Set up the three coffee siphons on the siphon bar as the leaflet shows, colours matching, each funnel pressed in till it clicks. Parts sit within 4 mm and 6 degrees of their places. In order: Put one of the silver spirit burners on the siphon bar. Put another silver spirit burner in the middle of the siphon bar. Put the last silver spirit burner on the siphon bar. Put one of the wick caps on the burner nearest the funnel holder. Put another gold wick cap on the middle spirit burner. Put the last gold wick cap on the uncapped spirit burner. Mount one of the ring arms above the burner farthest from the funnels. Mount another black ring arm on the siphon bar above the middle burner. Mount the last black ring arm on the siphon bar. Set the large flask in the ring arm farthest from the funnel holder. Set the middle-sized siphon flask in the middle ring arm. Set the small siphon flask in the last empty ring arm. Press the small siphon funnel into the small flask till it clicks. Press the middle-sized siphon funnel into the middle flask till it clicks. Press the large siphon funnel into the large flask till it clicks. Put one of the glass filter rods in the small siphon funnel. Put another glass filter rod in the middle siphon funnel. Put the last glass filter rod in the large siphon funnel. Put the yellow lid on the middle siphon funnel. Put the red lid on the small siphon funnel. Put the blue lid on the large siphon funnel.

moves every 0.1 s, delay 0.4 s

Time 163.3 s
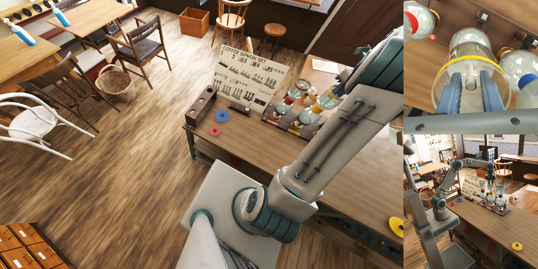C563 R649617357501600502600499498023e584540299

R466484494501502500500
R455500493502503500500e467477481
R449514494502504500507
R449523498503505500500
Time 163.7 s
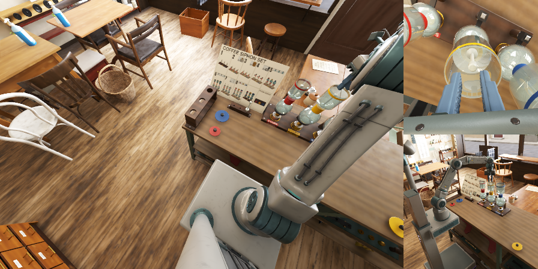C563 R647603356501600502600499498023e582537297

R451528503503505501500
R452529507503505501500
R453530512503505500500
R454530517504505500500
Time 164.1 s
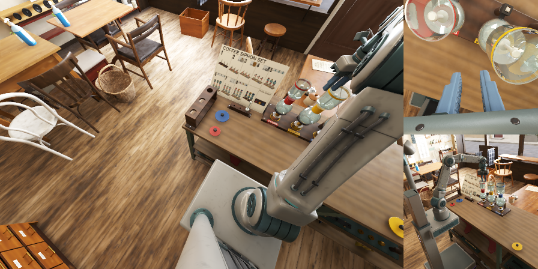C563 R628605354502600505600498493030e570529289

R456530521504505500500
R458530524503506500500
R459530528503505500500
R461530532503505500500
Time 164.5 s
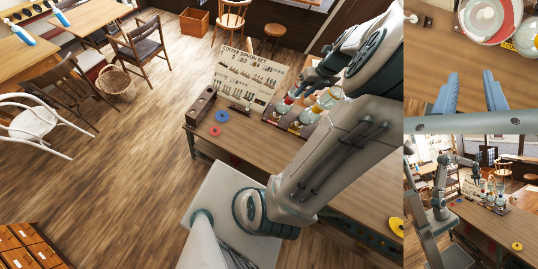C563 R606619359502599510599499485030e560525286

R465530534503504500500
R468532536503504499500e483520531
R473534534e484523532
R478537529501501500500
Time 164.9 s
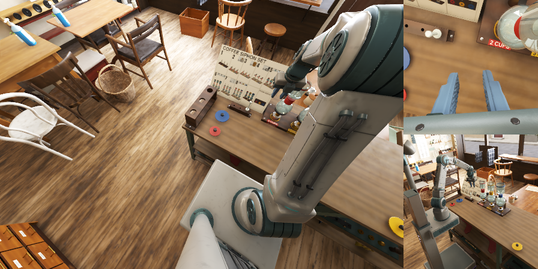C563 R589631370504599514597500477030e555529293

R487535521501501500500
R494529511
R497518504
R500508501
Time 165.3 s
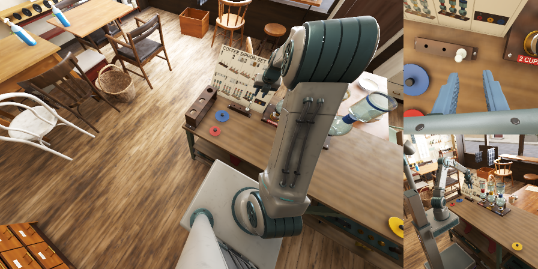C563 R578644382505599516596499473030e550535303

hold
R500499500
hold
hold
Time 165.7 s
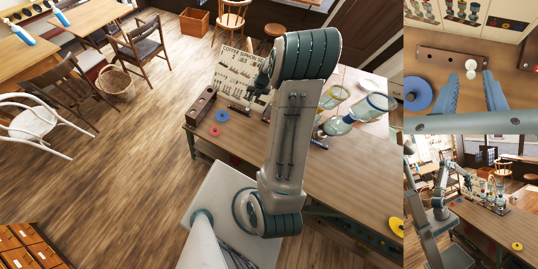C563 R575654387505599516596499472030e548543312

R500510499
R500520498
R500524498
R500520499
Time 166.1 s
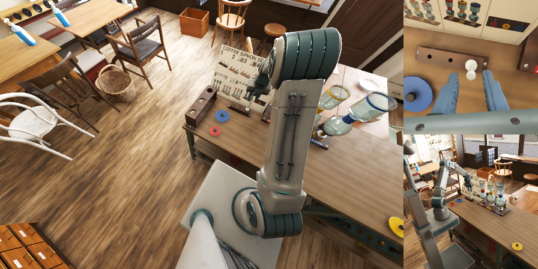C563 R575654387505598517596500472030e548543312

R500512499
hold
R500500500
R500499500500499501470
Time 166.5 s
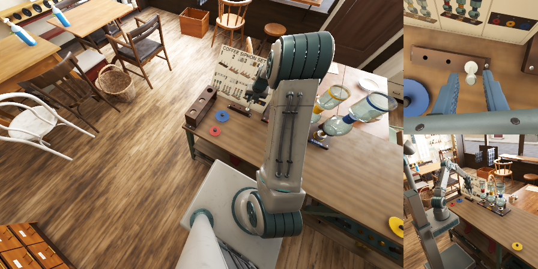C563 R575662386505598517596500472030e549545314

hold
R500500500500500500500
hold
R500500500
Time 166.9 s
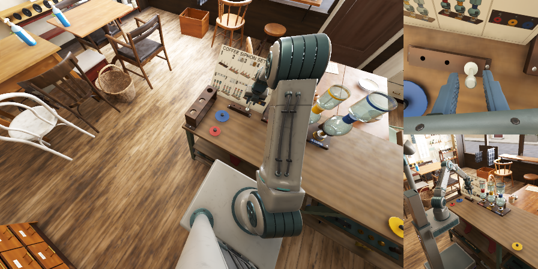C563 R575664386505598517596500473013e550547315

hold
hold
hold
R500491500
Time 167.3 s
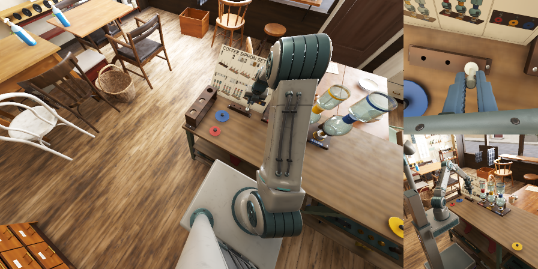C563 R575664386505598517596500473013e550547315

R500480500
R500467499
R500458499
R502450499
R503445499
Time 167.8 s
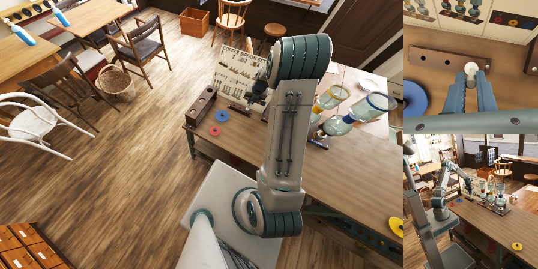C563 R575663386505599517596500473013e550546315

R504444498
R506444497e498484479
R509445496
R511445495500501500500
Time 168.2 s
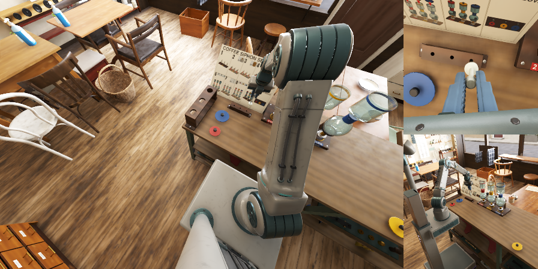C563 R575643386505598517596500473013e549537305

R514446493
R517447492500501500500
R522450490500501500500
R526453488500502500500
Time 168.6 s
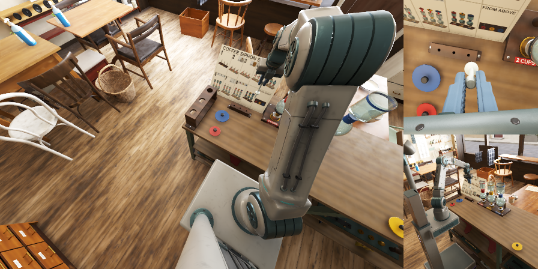C563 R578623385505598517596500473013e549532298

R531457486500502500500
R536461484500503500500
R542469481500503500500
R546477479500504500500
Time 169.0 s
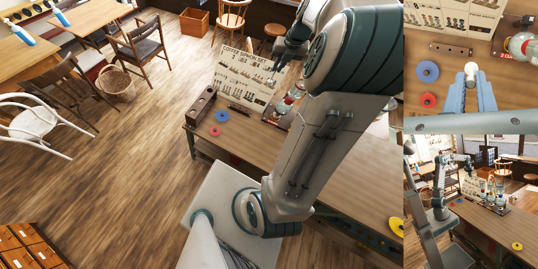C563 R585600382505598517596500471013e551527291

R549484478500504500500
R551489477500504500500
R551491477500505499500e515503502
R551491477500505499500e515504504
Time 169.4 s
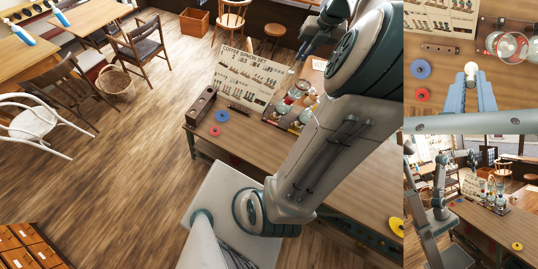C563 R599584375506598517595500468013e556525287

R550491478500505499500
R551492477500505500500
R552492476500504500500
R551492477501504500500
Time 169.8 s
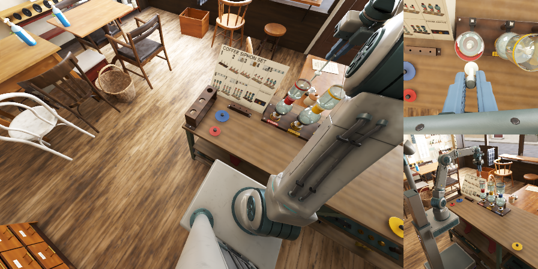C563 R623578365507598517592500461013e565526287

R551492478501504499500
R550492477500504499500
R550492477500504500500
R549493478500503500500
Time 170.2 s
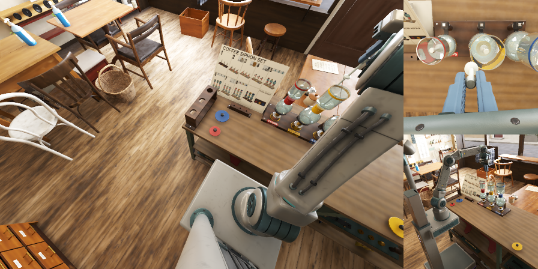C563 R641575356508598517590500456013e572528288

R543496481500502500500
R534499485
R520507491500501499500
R510516496
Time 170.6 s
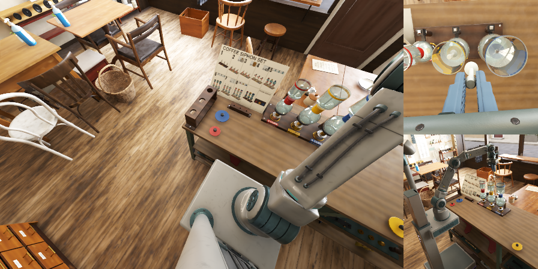C563 R665571346509598517587500450013e591537290

R503524499
R501529500500500500500
R500529500
R499522500e492498504
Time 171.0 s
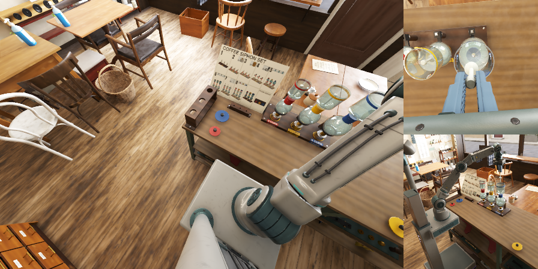C563 R677571340510598517586500449013e599542289

R499512500
hold
hold
hold
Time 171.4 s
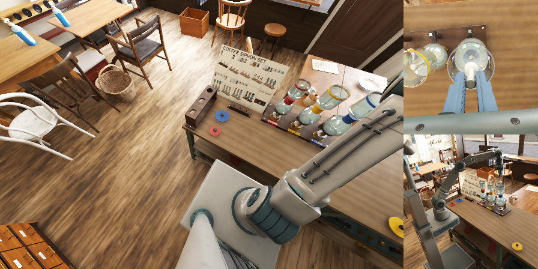C563 R678583340510598517586500449013e596540290

R500510500
R500520500
R500529499
R500532499
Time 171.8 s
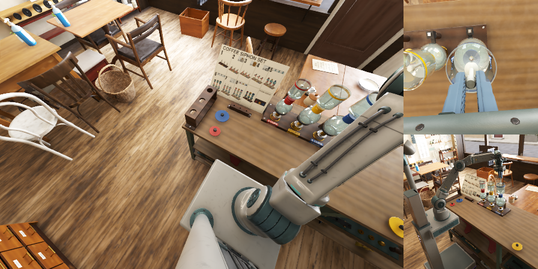C563 R678586340510598517586500449013e594540291

R500532500
R500529500
R500522500
R500516500
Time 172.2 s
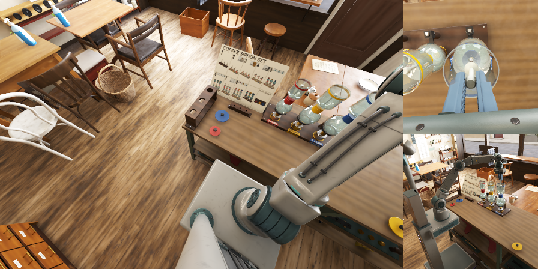C563 R678593340510598517586500449013e593539291

R500516500
R500519500
R501519500
R501515501
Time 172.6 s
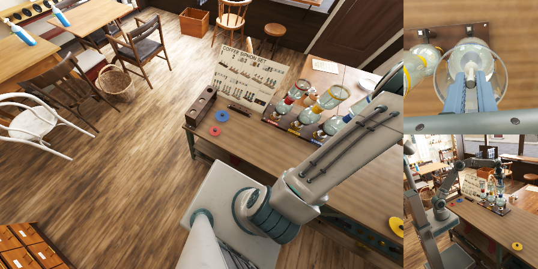C563 R678606340510598516586500448013e593540292

R500509500
hold
hold
hold
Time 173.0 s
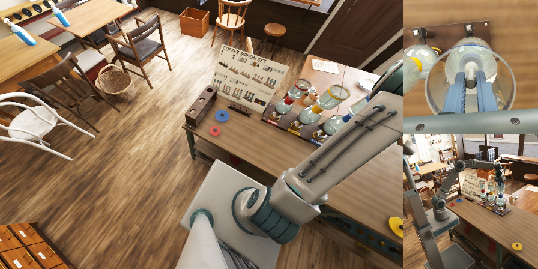C563 R678612340510598516586500448013e594541293

R500503501500500500510
hold
hold
hold
